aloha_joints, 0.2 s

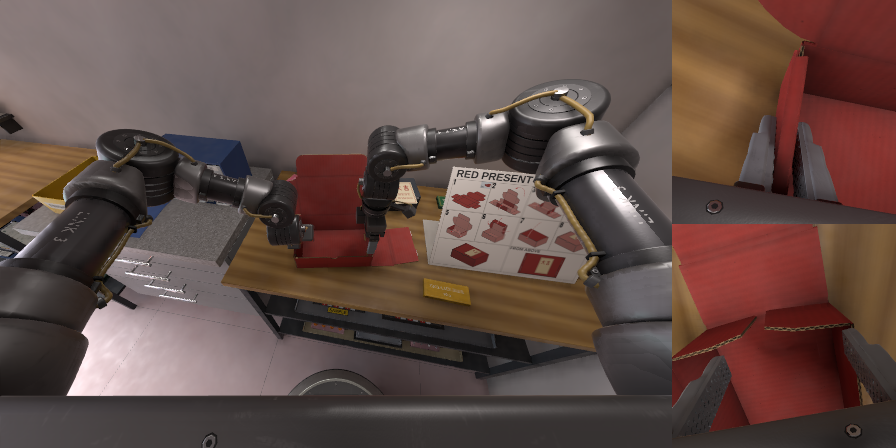R joints 99 12 -113 96 -68 3 83, 525 -98 99, 6 0 -100, -100 -1 -6, 90. L joints 88 14 -117 104 -62 -42 -3, 572 119 39, 56 0 -83, 0 -100 0, 14. Torso joints 735. Base. Head 0 50. Camera 125 0 627, 64 0 -76, 0 -100 0
[1.544, 0.251, -2.049, 1.810, -1.075, -0.726, -0.046, 0.13, 1.720, 0.203, -1.964, 1.677, -1.189, 0.052, 1.453, 0.82, 0.735, 0.000, 0.000, 0.000, -0.001, 0.872]

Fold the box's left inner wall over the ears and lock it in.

[1.542, 0.244, -2.054, 1.811, -1.084, -0.741, -0.036, 0.10, 1.707, 0.199, -1.983, 1.552, -1.183, 0.133, 1.333, 0.82, 0.735, 0.000, 0.000, 0.000, -0.001, 0.872]
